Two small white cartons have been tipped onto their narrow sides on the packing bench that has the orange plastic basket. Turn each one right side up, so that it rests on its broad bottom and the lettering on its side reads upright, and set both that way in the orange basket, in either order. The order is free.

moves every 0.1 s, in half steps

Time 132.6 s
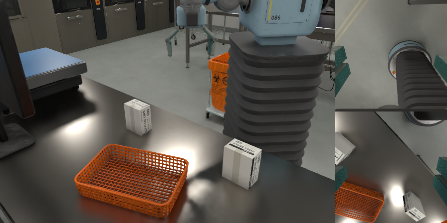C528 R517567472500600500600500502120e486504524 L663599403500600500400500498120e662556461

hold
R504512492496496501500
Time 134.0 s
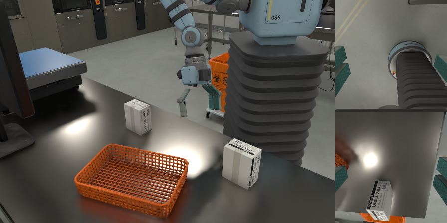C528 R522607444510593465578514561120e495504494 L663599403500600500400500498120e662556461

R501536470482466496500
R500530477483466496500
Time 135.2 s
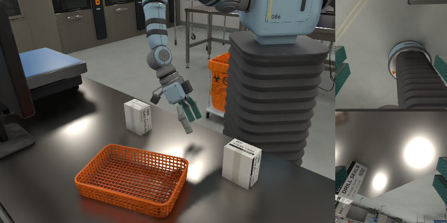C528 R516613438542586470522522595120e494514490 L663600403500600500400500498120e662555462

R463472514504464505500
R459466517504464505500
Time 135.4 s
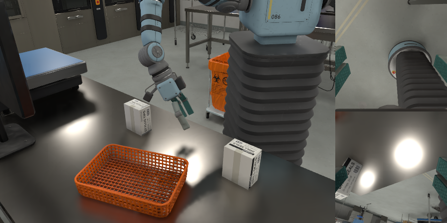C528 R511609440545587479505521598120e493514491 L663600403500600500400500498120e662555462

R455460521507464506500
R451456523507464508500
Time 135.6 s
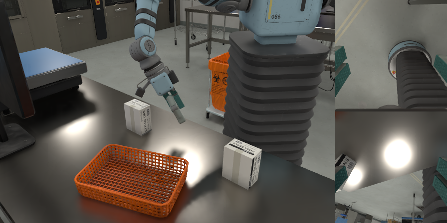C528 R505604443545588487491518598120e493513492 L663600403500600500400500498120e662555462

R446448527509464507500
R442442528509464507500
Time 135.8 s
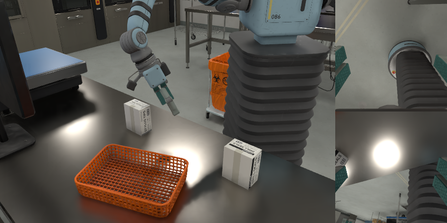C528 R501600445544589494481516597120e492512493 L663600403500600500400500498120e662555461

R439438531510464509500
R439434536510464509500
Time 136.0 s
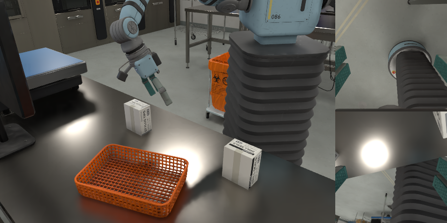C528 R492591450541591504465512593120e492510494 L663600403500600500400500498120e662555461

R437432538509464507500
R436428539507462508500
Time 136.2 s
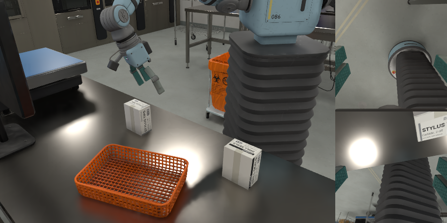C528 R484583454537592511452509588120e492509495 L663600403500600500400500498120e662555461

R437430538507462508500
R440432539509462507500
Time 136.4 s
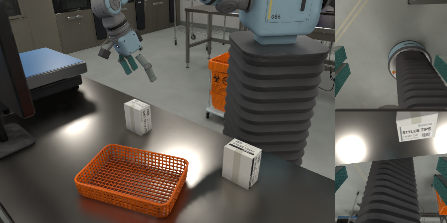C528 R477576458532593518441505580120e492508496 L663599403500600500400500498120e662555461

R447438535509466507500
R459452526507472506500
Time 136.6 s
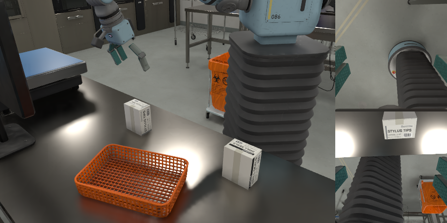C528 R471569462527593523432502573120e493507495 L663599403500600500400500498120e662555461

R474470516504480505500
R489486506
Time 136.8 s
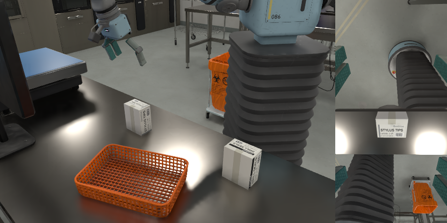C528 R468566464525594525428500569120e494507494 L663600403500600500400500498120e662555462

hold
hold
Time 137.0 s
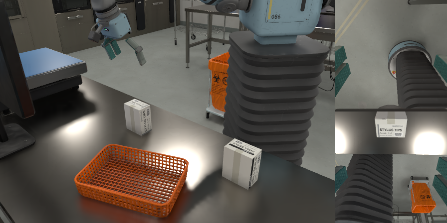C528 R468566464524594526427500569120e494507494 L663599403500600500400500498120e662555461

hold
hold
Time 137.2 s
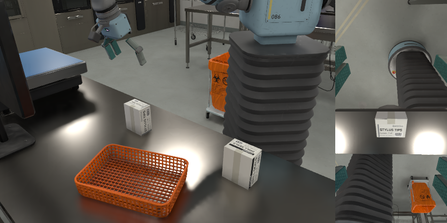C528 R468566463524593526427500569120e494507493 L663600403500600500400500498120e662555461

R500500500e502508495 Le500506500
R500506500e503512497 L501506502
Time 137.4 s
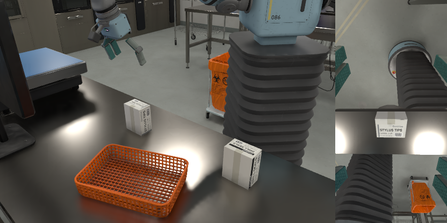C528 R468566463524593526427500568120e494507493 L663599403500600500400500498120e662555461

R501520502e501522497 L501518502e500522500
R501532502e499534498 L502532499e500530500
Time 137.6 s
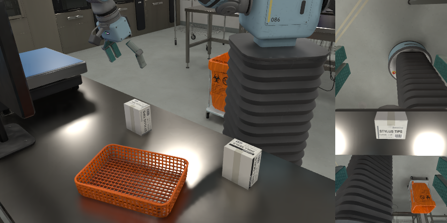C528 R468569464524593526427500568120e494509493 L663602403500600500400500498120e662558462

R500544500e499544498 L500546500e500542500
R502552499e499548498 L500552500e500546500
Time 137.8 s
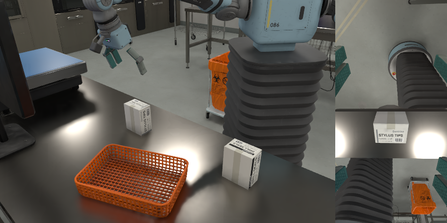C528 R468574464524593526427500568120e494514493 L663607403500600500400500498120e662562462

R502550499e500546500 L499548498e500544500
R501546502500500500500e500546500 L500546500e500546500
